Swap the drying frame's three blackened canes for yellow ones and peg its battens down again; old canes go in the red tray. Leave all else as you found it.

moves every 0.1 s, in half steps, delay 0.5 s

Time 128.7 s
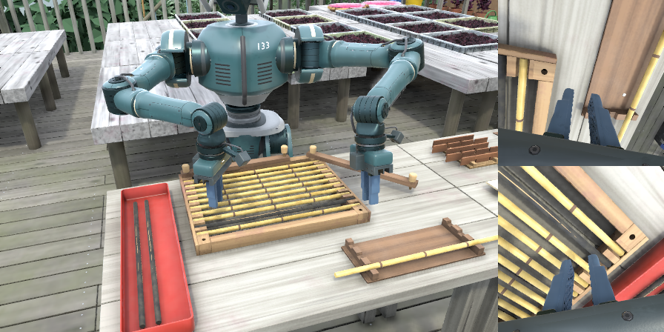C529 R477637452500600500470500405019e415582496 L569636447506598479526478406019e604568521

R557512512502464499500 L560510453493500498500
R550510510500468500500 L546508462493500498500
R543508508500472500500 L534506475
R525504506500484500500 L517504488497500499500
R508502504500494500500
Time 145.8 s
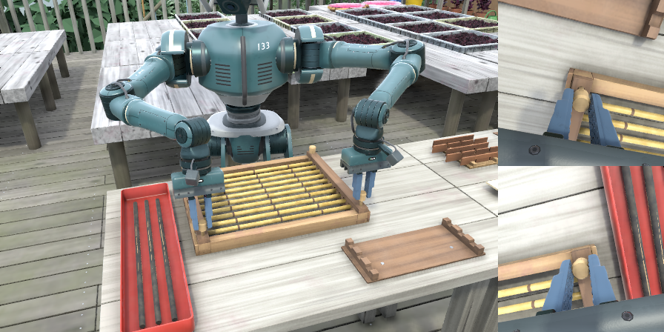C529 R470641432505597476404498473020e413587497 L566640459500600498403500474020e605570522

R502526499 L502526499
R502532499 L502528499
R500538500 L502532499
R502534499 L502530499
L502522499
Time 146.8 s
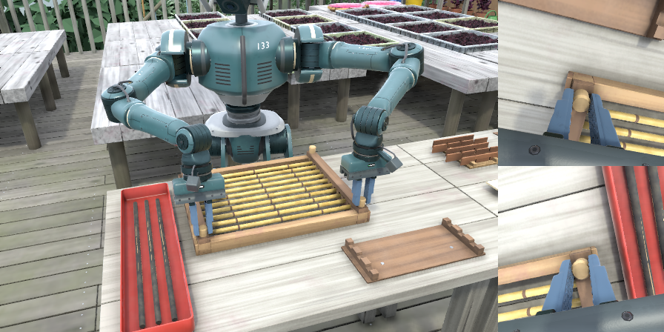C529 R470645432504597475404497473020e413589497 L566644459500600497404499474020e605572522

R503530501
R503518503 L503516501
R503504503 L503502501
R503494503 L503492501e501490502
R503486503 L503486501e497484499
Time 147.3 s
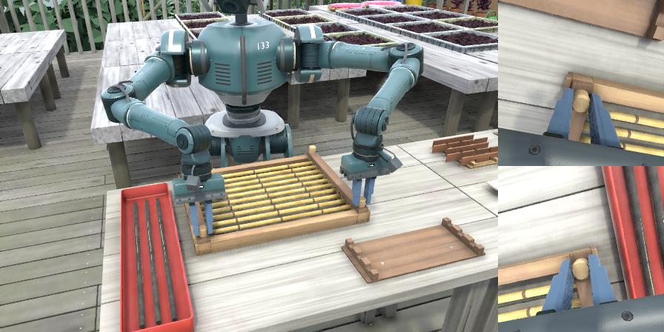C529 R470645432504597474404497473020e413589497 L566644459500600497404499474020e605572522

L500484500e497486499
R500492500 Le500498500
hold
hold
R500506500 L500506500
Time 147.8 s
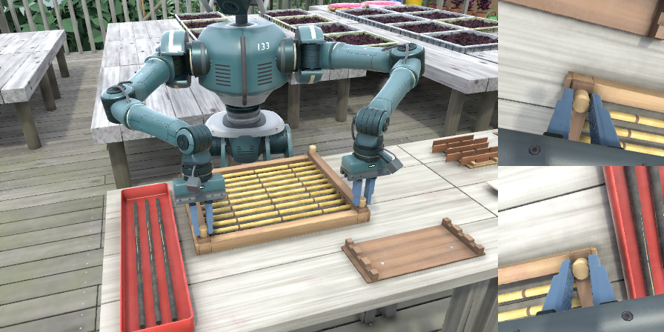C529 R470645432504597477404497473020e413588497 L566644459500600499404499474020e605572522

R500514500 L500514500
R500516500 L500514500
R500510500 L500508500
R500504500 L498504501
R500502500501500502516 L498500501500500500516
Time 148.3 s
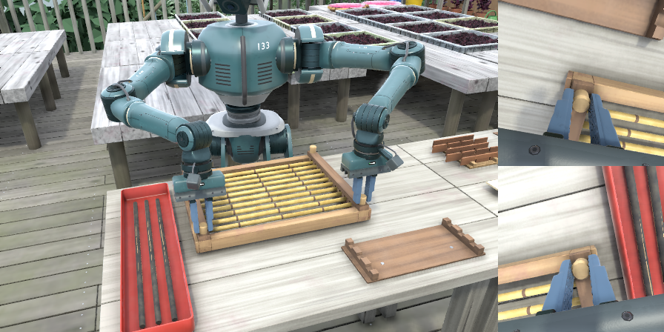C529 R470643432504597477404498473020e413588497 L566643459500600498404500474020e605571522

hold
hold
hold
R500496500 L501496502
R501476502 L501476502
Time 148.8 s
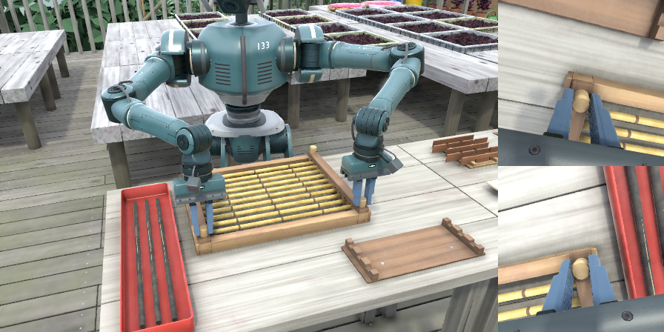C529 R470645432504597476404498473020e413588497 L566645459500600498404500474020e605572522

R499450503 L501452502
R497422510 L499426509
R495412517 L495412517
R495420517 L493420517e505464515
R496442514 L496440514
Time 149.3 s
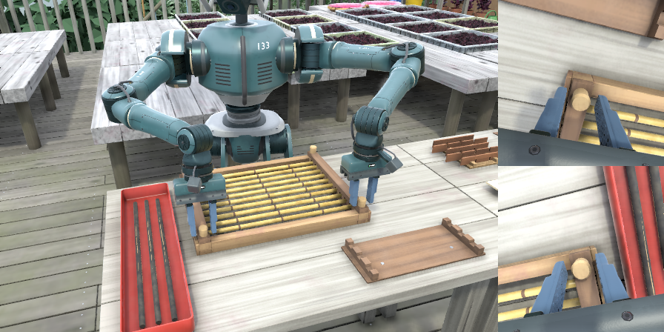C529 R470645432503597477404497473036e414588497 L566644460500600498404500474036e605572522

R498470507502500499500 L498470507
hold
R500500500 L500502500
hold
hold
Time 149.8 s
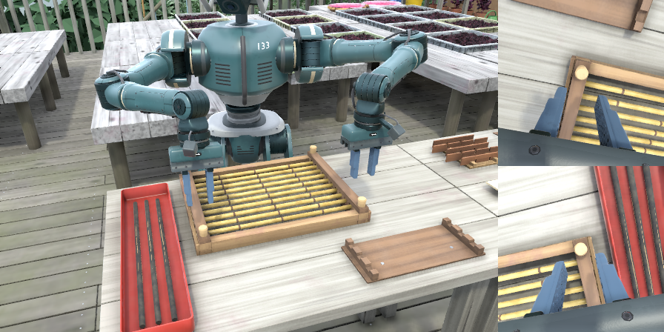C529 R469626435504597476404497473036e411580497 L565626462500600498404499474036e607564525

hold
hold
hold
hold
hold
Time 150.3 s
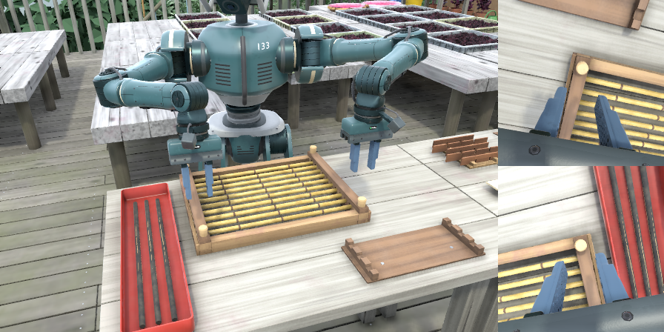C529 R469622436504597477404497473036e410578497 L565622463500600498404500474036e607563526

hold
hold
hold
hold
hold
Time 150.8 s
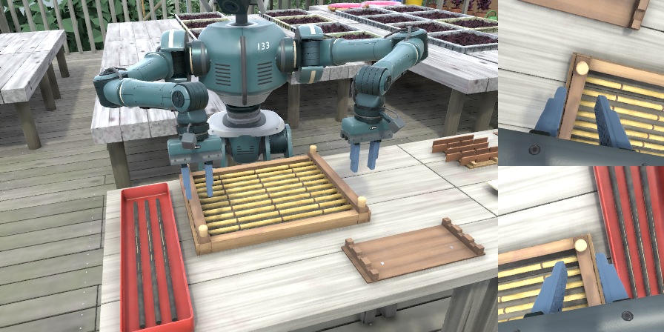C529 R469623436504597477404497473036e410578497 L565622463500600498404500474036e607563526

done
